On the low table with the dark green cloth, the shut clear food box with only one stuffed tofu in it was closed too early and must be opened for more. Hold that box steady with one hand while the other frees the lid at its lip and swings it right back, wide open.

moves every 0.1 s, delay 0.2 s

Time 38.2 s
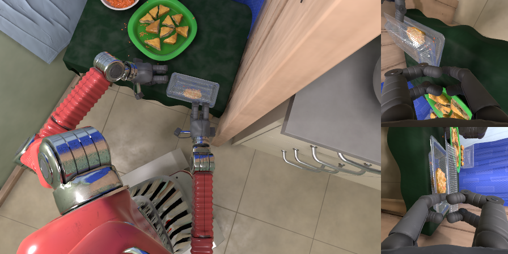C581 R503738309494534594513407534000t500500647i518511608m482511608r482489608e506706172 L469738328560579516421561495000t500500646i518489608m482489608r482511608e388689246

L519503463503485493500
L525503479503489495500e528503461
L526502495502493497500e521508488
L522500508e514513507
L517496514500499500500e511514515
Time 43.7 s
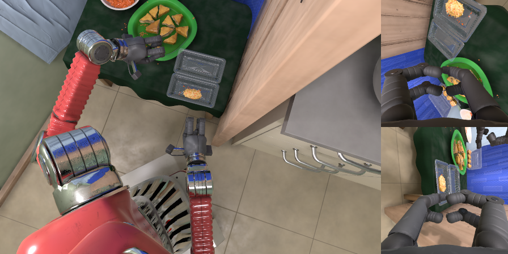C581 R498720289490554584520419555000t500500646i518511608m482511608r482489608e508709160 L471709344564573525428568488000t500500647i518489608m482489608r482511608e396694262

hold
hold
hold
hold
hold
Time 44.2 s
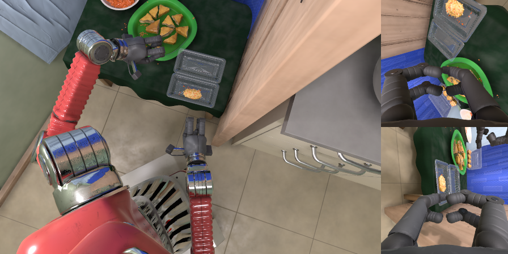C581 R498720289490554584520419555000t500500646i518511608m482511608r482489608e508709160 L471709344564573525428568488000t500500647i518489608m482489608r482511608e396694262

hold
hold
hold
hold
hold
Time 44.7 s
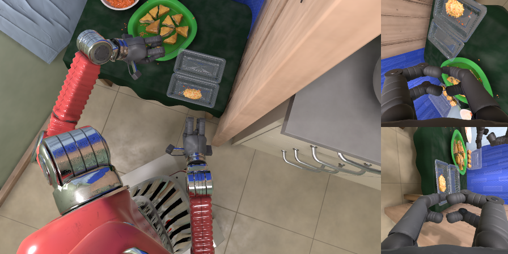C581 R498720289490554584520419555000t500500646i518511608m482511608r482489608e508709160 L471709344564573525428568488000t500500647i518489608m482489608r482511608e396694262

hold
hold
hold
hold
hold
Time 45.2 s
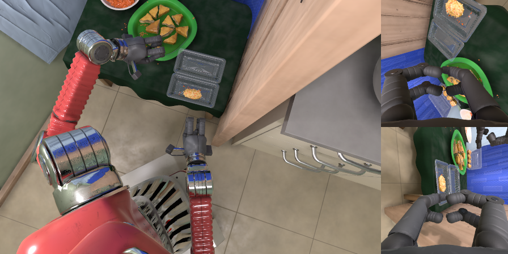C581 R498720289490554584520419555000t500500646i518511608m482511608r482489608e508709160 L471709344564573525428568488000t500500647i518489608m482489608r482511608e396694262

hold
hold
hold
hold
hold
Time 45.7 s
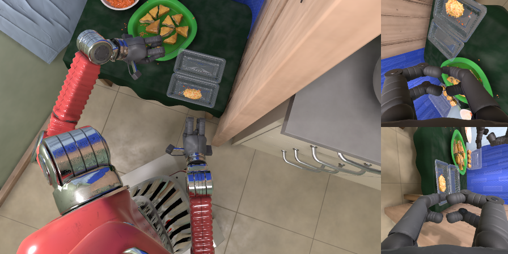C581 R498720289490554584520419555000t500500646i518511608m482511608r482489608e508709160 L471709344564573525428568488000t500500646i518489608m482489608r482511608e396694262

hold
hold
hold
hold
hold
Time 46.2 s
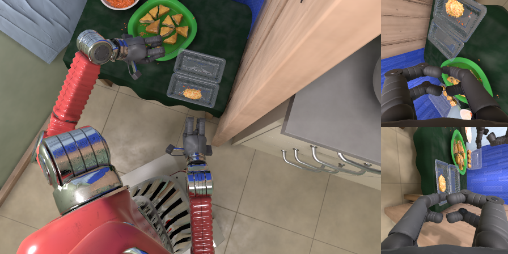C581 R498720289490554584520419555000t500500646i518511608m482511608r482489608e508709160 L471709344564573525428568488000t500500647i518489608m482489608r482511608e396694262

hold
hold
hold
hold
hold
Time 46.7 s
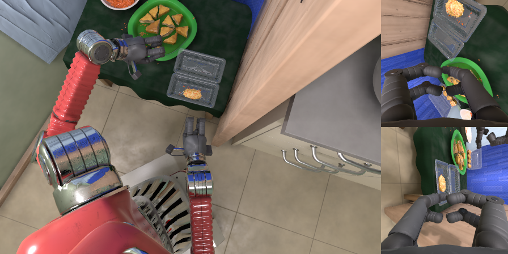C581 R498720289490554584520419555000t500500646i518511608m482511608r482489608e508709160 L471709344564573525428568488000t500500646i518489608m482489608r482511608e396694262

hold
hold
hold
hold
hold
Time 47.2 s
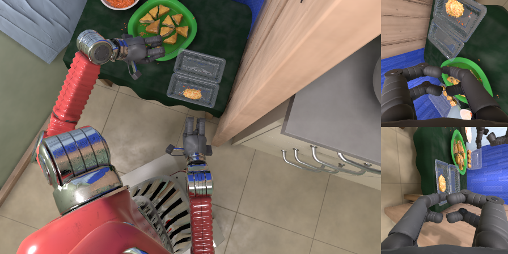C581 R498720289490554584520419555000t500500646i518511608m482511608r482489608e508709160 L471709344564573525428568488000t500500647i518489608m482489608r482511608e396694262

hold
hold
hold
hold
hold
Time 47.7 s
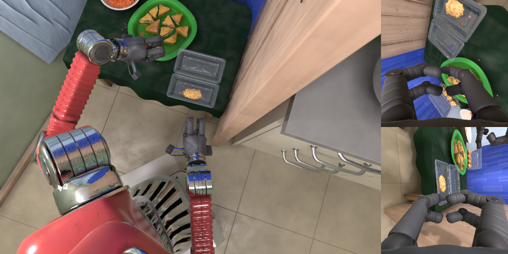C581 R498720289490554584520419555000t500500646i518511608m482511608r482489608e508709160 L471709344564573525428568488000t500500647i518489608m482489608r482511608e396694262

hold
hold
hold
hold
hold
hold
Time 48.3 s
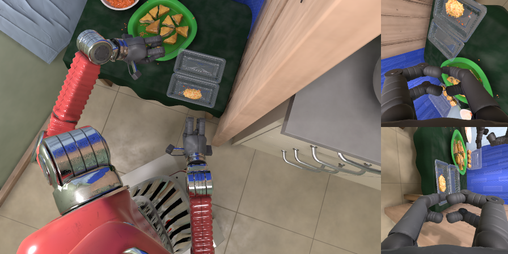C581 R498720289490554584520419555000t500500646i518511608m482511608r482489608e508709160 L471709344564573525428568488000t500500647i518489608m482489608r482511608e396694262

hold
hold
hold
hold
hold
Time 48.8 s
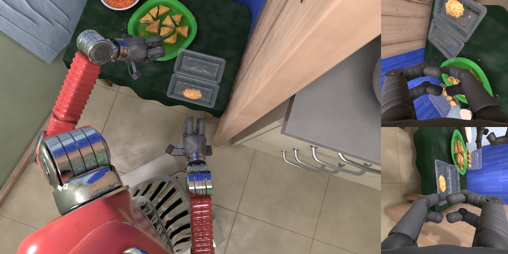C581 R498720289490554584520419555000t500500646i518511608m482511608r482489608e508709160 L471709344564573525428568488000t500500647i518489608m482489608r482511608e396694262

done
